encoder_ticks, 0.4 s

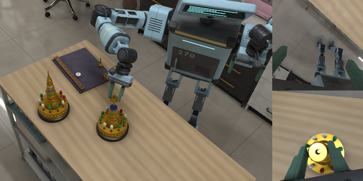R joints -45 125 71 110 -106 69 64, 574 -290 242, 55 -4 -83, -8 -100 0, 37. L joints 8 143 43 108 144 -89 45, 364 234 427, 0 0 -100, 0 -100 0, 110. Torso joints 453. Base. Camera 1525 57 1356, -67 -17 -72, -34 94 9
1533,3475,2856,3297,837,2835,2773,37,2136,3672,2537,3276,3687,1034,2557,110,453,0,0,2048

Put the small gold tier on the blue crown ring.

1527,3474,2850,3301,826,2826,2780,27,2135,3672,2537,3275,3687,1034,2557,110,453,0,0,2048
